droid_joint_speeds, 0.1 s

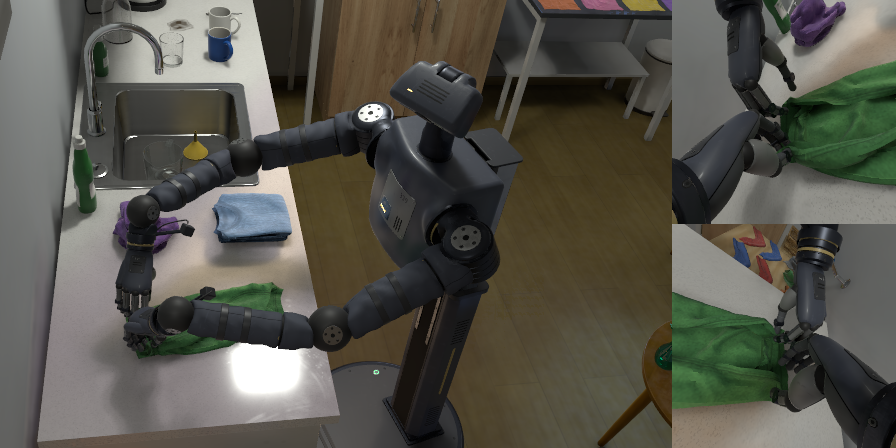R joints 69 22 -64 56 87 -64 -40, 678 -98 52, 0 0 -100, 44 90 0, 37, tips 15 21 124, 21 73 125, 4 73 125, -13 74 122, -28 76 110. L joints 62 0 -37 42 58 -70 -45, 686 -2 34, 0 0 -100, -41 91 0, 0, tips 17 -45 121, 21 -59 125, 4 -57 124, -12 -54 122, -27 -56 109. Torso joints 755. Base. Camera 917 1126 1434, -37 -65 -66, -91 41 11

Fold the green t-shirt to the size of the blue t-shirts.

[-0.02, 0.15, 0.02, 0.20, 0.01, -0.04, 0.07, 0.61, 0.000, 0.000, 0.000, 0.000, 0.000, 0.000, 0.000, 0.000, 0.000, 0.000, 0.000, 0.000, 0.000, 0.000, 0.000, 0.00, 0.00, 0.00, 0.01, 0.00, 0.00, 0.01, 1.00, 0.000, 0.000, 0.000, 0.000, 0.000, 0.000, 0.000, 0.000, 0.000, 0.000, 0.000, 0.000, 0.000, 0.000, 0.000, 0.000, 0.000, 0.000, 0.00]
